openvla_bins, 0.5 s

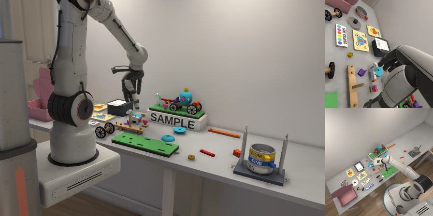R -154 -32 1397, 12 93 35, -41 -27 87, 116, tips 21 -2 177, 30 135 178, 5 135 179, -18 136 173, -39 135 152. Base. Camera 532, 5 -96 -28

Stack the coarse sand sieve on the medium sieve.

50 109 181 129 93 117 217 128 128 128 128 128 128 128 128 128 128 128 128 128 128 128 128 128 128
